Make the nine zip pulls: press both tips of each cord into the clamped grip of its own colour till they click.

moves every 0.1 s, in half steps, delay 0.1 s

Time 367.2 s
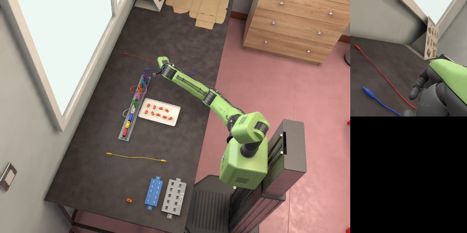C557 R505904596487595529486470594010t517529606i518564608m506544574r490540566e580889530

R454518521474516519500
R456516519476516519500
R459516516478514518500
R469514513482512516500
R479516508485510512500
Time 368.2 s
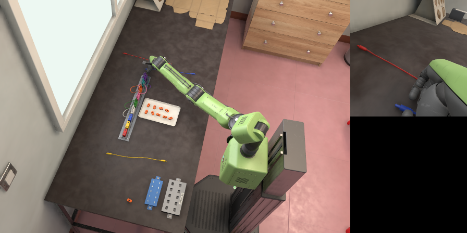C557 R488915602467594502508500600010t517529606i518564608m506544574r490540566e557875525

hold
R502506500
R502510500
R502512500
R500510500t500503500i500497500
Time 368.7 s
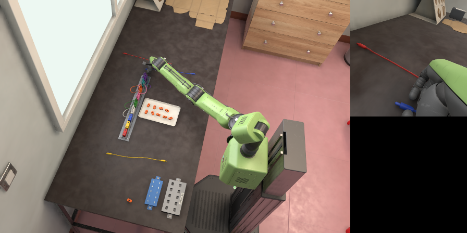C557 R489916602467594503508500600010t517529606i518564608m506544574r490540566e557875525

R500510500t501504499i501496499
R500508500t500502500i500498500
Rt501504498i501496498m500500499r500500499
R500504500t500508497i501492496m500500497r500500497
Rt501511495i502489494
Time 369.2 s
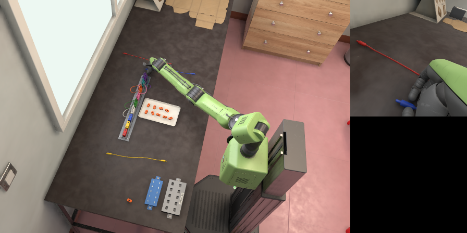C557 R489918602467594502508500600003t518534605i518560607m506544573r490540565e557876525

Rt501511495i502490495m500500497r500500497
Rt501508497i501492497m500500497r500500497
Rt500503499i500496499m500500497
Rt500501500i500498499m500500497r500500497
Rm500500497r500501497
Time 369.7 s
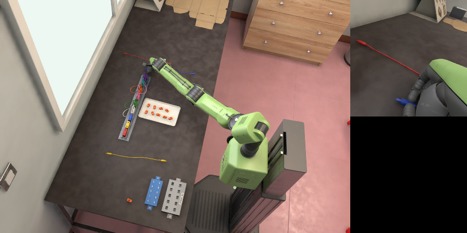C557 R489918602467594503508500600000t518538604i519557606m506544568r490541561e557876525

Rt500504499i501494498m500500497
Rt500506498i501493498m500500497r500501497
Rt500508497i501492497m500500497
Rt501509496i502491495m500501498r500501498
Rt501511494i502489493
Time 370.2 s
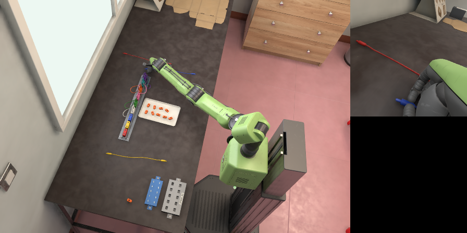C557 R489918602467594503508500600000t518538605i519556607m507544564r490542556e557876525

R498492498m500501499r500501499
R498478498t501512494i501487492
R498460498504496498500t502510496i497491495
R500448498507490493500t502505498i496495498
R503436494511484489500
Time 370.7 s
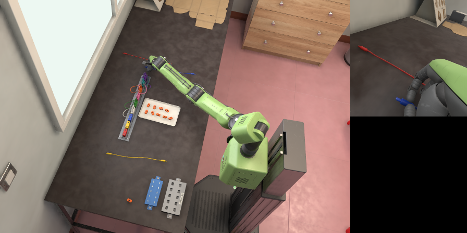C557 R488912602469595503506498600000t517538605i521556607m506545563r490543555e558875525

R505426491515480486500
R507420489519476486500
R509416489522474484500
R509414485522474484500
R508412483522476484500
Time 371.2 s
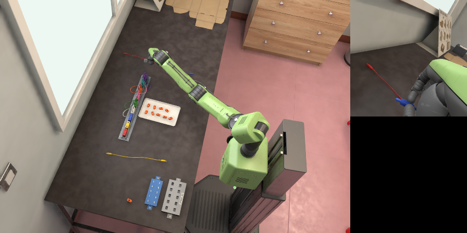C557 R491892600480597515484482597000t518538606i519556608m506545562r490543555e561876527

R510412483522476484500
R510414481522476484500
R510416479522476484500
R510416477524476483500
R507420475525476485500
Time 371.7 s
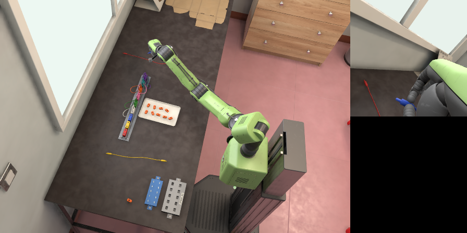C557 R494868595489594532459467585000t518538606i519556608m506545562r490543555e563873529

R503422474525476485500
R499428472523476486500
R493434471523476486500
R483442468525474485500
R472450467525472487500
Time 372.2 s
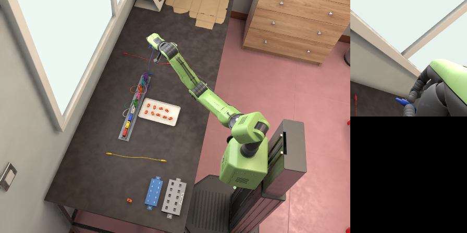C557 R494848588492586550436457564000t518538606i519556608m506545562r490543555e561870530

R460460466523472488500
R450468465521472488500
R442476464521472490500
R436480462523472490500
R432482461523472490500
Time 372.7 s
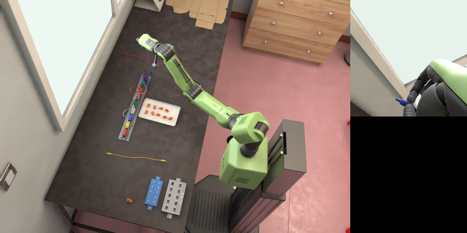C557 R481839580486575565418455535000t518538606i519556608m506545562r490543555e553868524

R430486461523472490500
R425486459523472490500
R423486460523474490500
R428486461523476490500t502505498i501494496
R432488463523478492500
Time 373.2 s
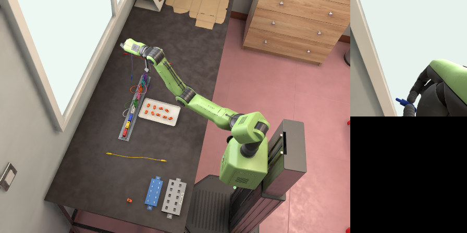C557 R461834570476561575408460503000t518538606i519556608m506545562r490543555e542865515

R440490466521480492500
R451492471517484494500
R470494481510490497500t501506497
hold
hold
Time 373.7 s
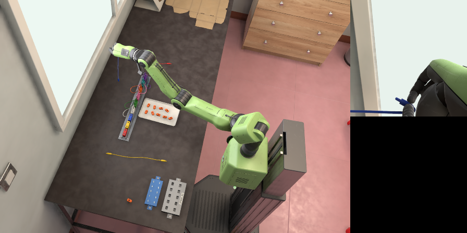C557 R449832563469552580407467485000t519537606i519556607m507545562r490543555e536861508

hold
hold
hold
R500500500 B499500505
B496500516
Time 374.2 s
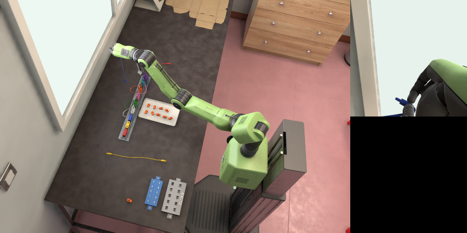C557 R449832563468552580407466485000t519537606i519556607m507545562r490543555e536861508

B491500531
R499498494 B488500544
B485499555
R500500498 B483499564
R498500498 B481499569
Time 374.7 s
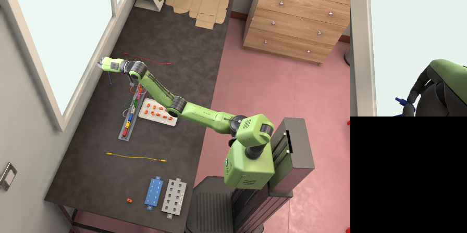C557 R433832534456552573411466470000t519537606i519556607m507545562r490543555e529861496

B481499570
B481499571
B482499567
B484499560
B487499551
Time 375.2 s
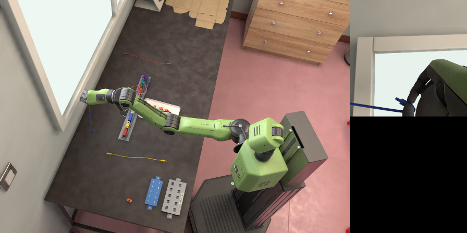C557 R419832482439552560421466448000t519537606i519556607m507545562r490543555e522861470

B490500538
R500502502 B494500524
B497500511
R500500504
hold
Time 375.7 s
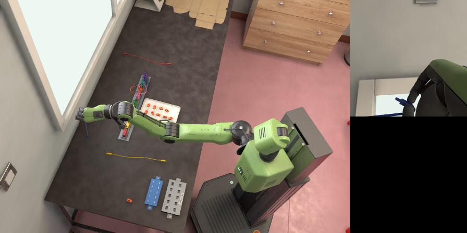C557 R418832462433552553427466441000t519537606i519556607m507545562r490543555e521861458

hold
hold
R500500500500500500500 B500500500
hold
hold
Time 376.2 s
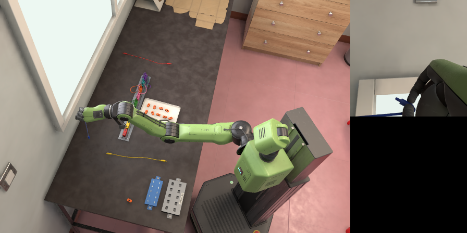C557 R418832463433552553427466441000t519537606i519556607m507545562r490543555e521861458

hold
hold
hold
hold
hold
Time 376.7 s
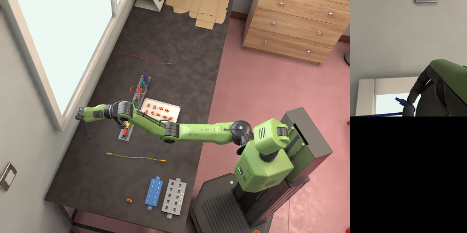C557 R418832463433552554427466441000t519537606i519556607m507545562r490543555e521861458

hold
hold
hold
hold
hold
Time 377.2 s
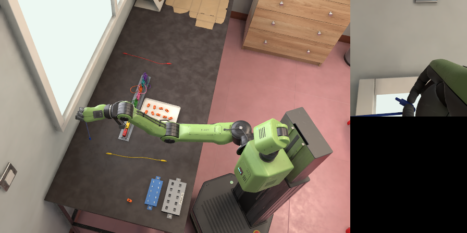C557 R418832463433552554427466441000t519537606i519556607m507545562r490543555e521861458

hold
hold
hold
hold
hold
hold
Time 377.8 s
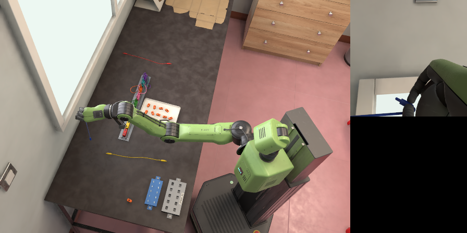C557 R418832463433552554427466441000t519537606i519556607m507545562r490543555e521861458

hold
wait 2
R496522500498500500500
R490550501496502502500
R490572505496502504500
R497582512496504504500
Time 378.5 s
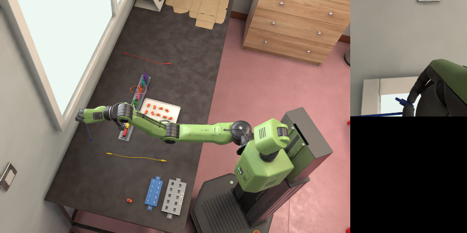C557 R417837463433552553426465442000t519537606i519556607m507545562r490543555e522865458

R521576532496508504500
R546564554497510506500
R563552564499512506500t500507497i501493496
R567546567501512506500t500508496i502492495
R570538571503512508500t500510495i502490494
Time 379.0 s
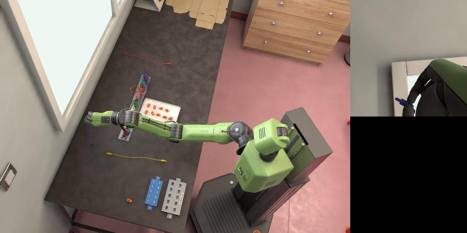C557 R425856473435550557424460448000t519537606i519556607m507545562r490543555e531884471

R572532573505510510500t501511494i502489493
R572532571509504513500t501513493i502488492
R571534569515496512500t501514492i502487491
R567538561519492506500
R560540552520488496500t502513493
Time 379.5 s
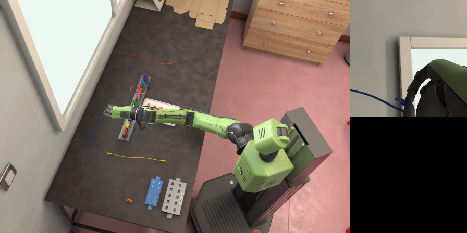C557 R444865492433539563426456449000t518538606i520556607m507545562r490543555e553890503

R551546543519490486500
R542548536518494478500
R536552533519500474500
R531554529521508472500
R531554529522516476500
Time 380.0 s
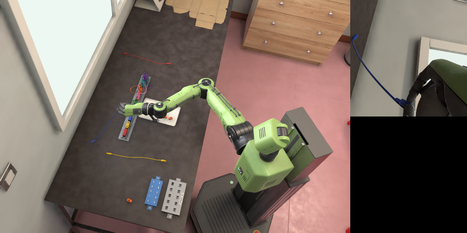C557 R457877504433535565426476437000t518538606i519556607m507545562r490543555e569858528

R533554527522522482500
R533552525519522488500
R528548519513520493500
R517546512508514495500
R507542505502510498500
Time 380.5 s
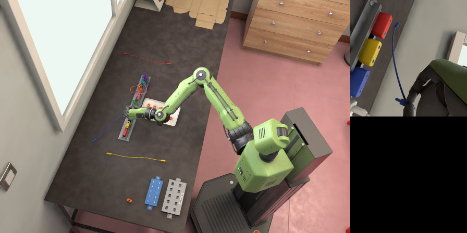C557 R466889511450531581414498448000t518538606i519556607m507545562r490543555e559832522

R502536504
R502530504500504500500
R502518502t502512494i502488492
Rt502507497i501492495
Rt502505497i501494496
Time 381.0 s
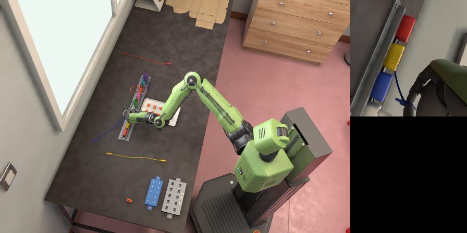C557 R466898512455530584412499453000t518538606i519556607m507545562r490543555e549826513

hold
hold
hold
hold
R502500500
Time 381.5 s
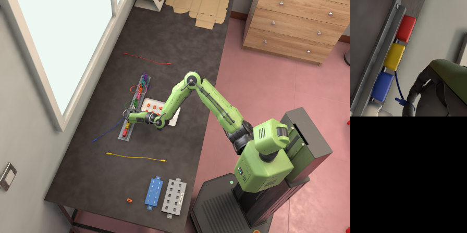C557 R467898512455531584412499453000t519537606i519556607m507545562r490543555e549827513

R502504500502502500500t500508496i501492495
R502510500506502499500t500509496i501491495
R502514500506502499500t501509496
R502516500
R502514500
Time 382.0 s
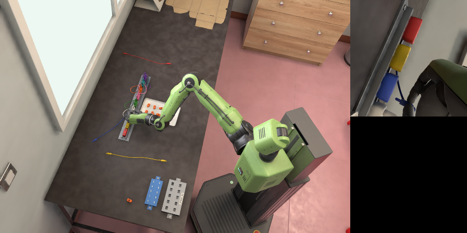C557 R467900512456528585411500454000t518538606i519556607m507545562r490543555e546826510

R500510500
R500508498
R502508498
Rt501510494i502490493
Rt502512493i503488492
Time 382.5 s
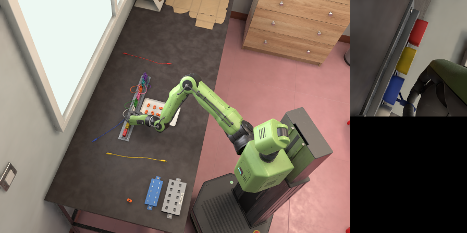C557 R467902512456528585411500454000t518538606i519556608m507545562r490543555e544827508

Rt502514492i503486491
Rt503516490i504485489
Rt503521486i505481485r500500501
R500506498t505527479i507476478
R498508498t505528478i507475477
R500508498i507474477
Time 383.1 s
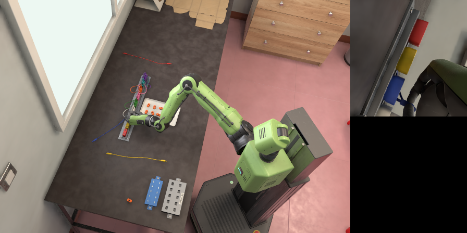C557 R467902512456528585411500454000t518538606i519556607m507545562r490543556e544827508

R500510498t505528478
R500514500
R502516500
R502518500
R502518502
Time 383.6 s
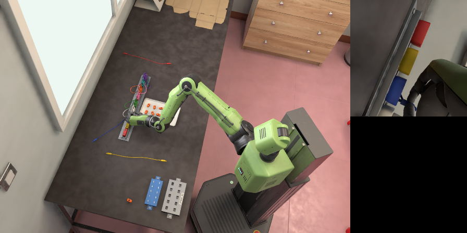C557 R468903512456527586411500454000t518539606i519556608m507545562r490543556e543827507

R502514502500502500500i507473475r500500499
R504514500
hold
R502516498
hold
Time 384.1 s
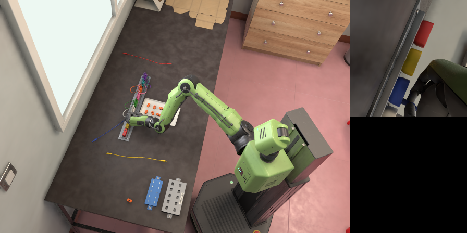C557 R468904512457527586411499455000t517540606i518557608m507545562r490543555e541827505

hold
R502508498
R502502498500498496500t505520485i506478482
R502500498t502508496i502491495
Rt500499500i500501500
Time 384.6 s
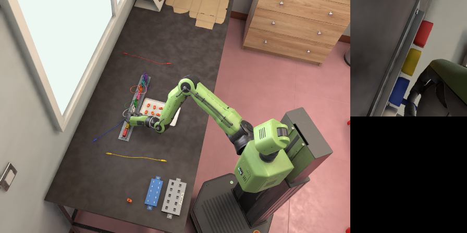C557 R468904512456528586411500455000t517540606i518557608m507545562r490543555e542827506

Rt500498500i500502500
Rt499497500i499503500
Rt499496500i499504500
Rt500491501i499508499m500499505r500498505
Ri499506499m500499506r500499505
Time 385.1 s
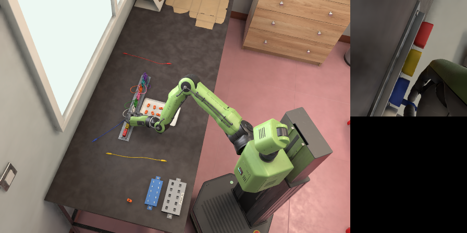C557 R468905512456528586411500454000t517537606i518560608m507545562r490543555e542827506

Ri500503499m500500506r500499505
Rt501498500m500500506r500499506
Ri500499500m500500506r500499505
R500500500r500499504
Rr500500502
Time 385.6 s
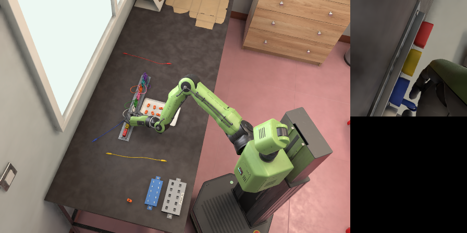C557 R468905512456528586411501454010t517529607i518565607m507544572r490540564e542827506

hold
hold
R507492487500498500500
R513482474
R517466474498498502500
R518458484496500504500
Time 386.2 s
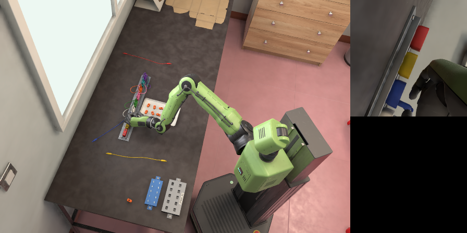C557 R469903509455528585412500453010t518529607i518565608m507544574r490540566e543826507

R524462502491508509500
R528470517486518516500
R529476523482522520500
R529476523482524520500
R527474523480524520500
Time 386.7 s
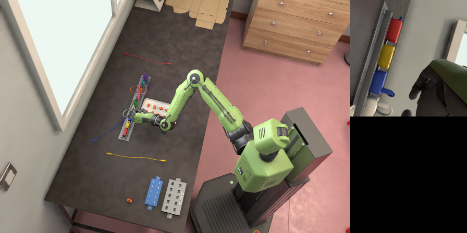C557 R476894511461532586408486463010t518529607i518565608m507544574r490540566e554829518

R525476524478522518500
R520478522478522518500
R514482519476520517500
R505484514473518515500
R495488511471516513500
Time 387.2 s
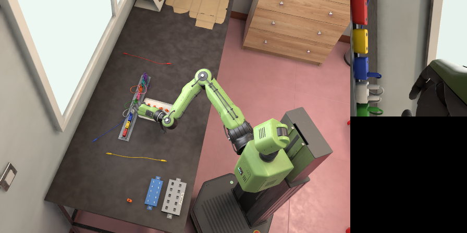C557 R482888516472545585407465488010t518529607i518565608m507544574r490540566e565843527

R484492506469512513500
R476496498469512511500
R467498495469510509500
R461502490467510509500
R456502486467510507500
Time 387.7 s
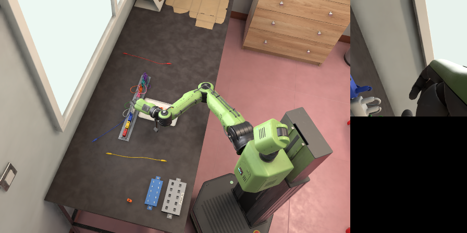C557 R478888516477566572411456512010t518529607i518565608m507544574r490540566e569871525

R452504483466510505500
R448506481466510505500
R445508477466508505500
R445510474466508503500
R445512472466510503500
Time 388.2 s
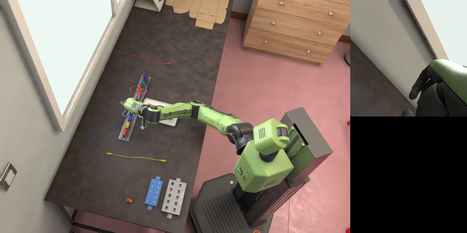C557 R464890510479584549416459534010t518529607i518565608m507544574r490540566e556889508

R443516470466510503500
R442518466466508503500
R442522460466508503500
R443526454466510505500
R443528452466510505500
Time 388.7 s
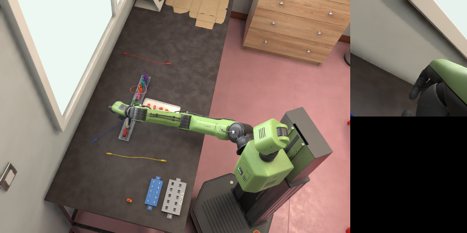C557 R448896500480596521420471553010t518529607i518565608m507544574r490540566e542890490

R443530450466510505500
R442532446466510505500
R444534443466512505500
R446532443466512505500
R450532447471510507500
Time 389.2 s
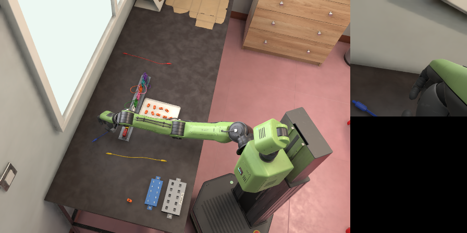C557 R432904485476597492427488567010t518529607i518565608m507544574r490540566e532885475

R459528454475510507500
R470526463480508504500
R484530480488504503500
R495532494
R500522500
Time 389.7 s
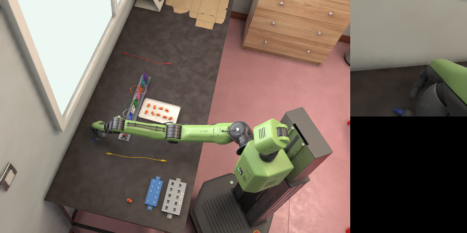C557 R422912473471592474433500574010t518529607i518565608m507544574r490540566e527879466

hold
hold
hold
R500504500
R500510498
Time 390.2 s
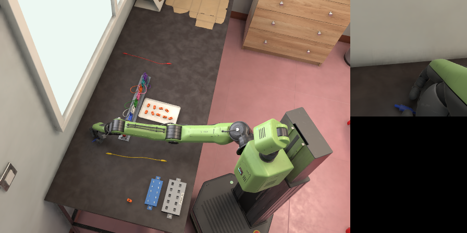C557 R422915473470592474433500574010t518529607i518565608m507544574r490540566e527880466

R500512498
R500510500t500503500i500497500
R500510500t500504499i500497499
R500510500t500502500i500497500
Rt500504498i501496498m500500499r500500499
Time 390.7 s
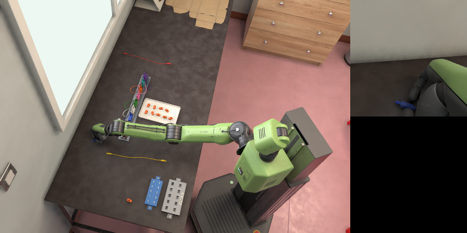C557 R422918473470592473433500574006t518532606i518563607m507544574r490540566e528880466

Rt501509496i502492496m500500497r500500497
Rt501510495i502491495
Rt501510496i502491496m500500497r500500497
Rt500506498i500494498m500500497r500500497
Rm500500497
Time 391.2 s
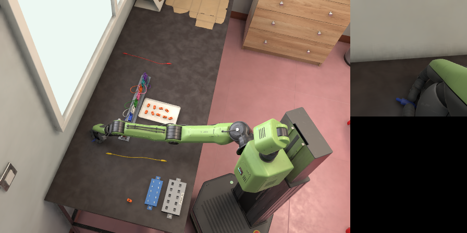C557 R422918473471592473433500574000t519538604i520558605m507544570r490540562e528880466

Rt500507496i501492497m500500497r500500497
Rt500508496m500500497r500501497
Ri501491497m500500497
Rt500509495i501491496m500500497r500501497
Rt501510495m500500497
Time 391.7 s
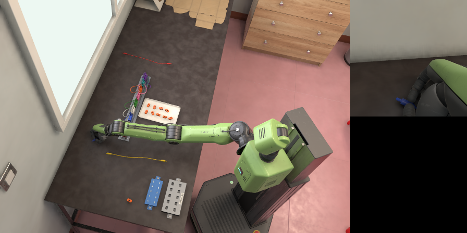C557 R422918473470592473433500574000t518538605i519556606m507544566r490541558e528880466

Rt501511495i502490495m500501498r500501498
Rt501511494
Rt501512493i502488493m500501499r499501499
hold
hold
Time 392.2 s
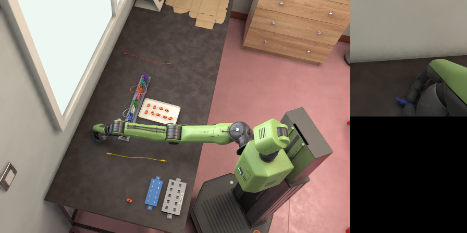C557 R422918473470592473433500574000t518538605i521556607m507545563r490543556e528880466

R500490498
R502476500
R507466511506498499500
R519462526514496499500
R535462543522494496500
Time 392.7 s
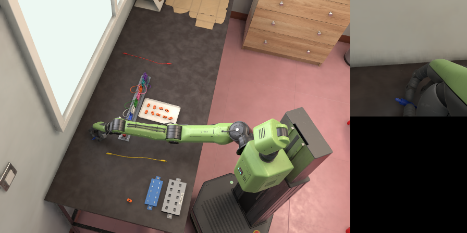C557 R423913475471593476432498573000t517538605i523556607m507545563r489543555e528880467

R546460554528492495500t503513493
R554460559532490497500
R561458562536490496500
R563460562536490496500
R562460558536490496500
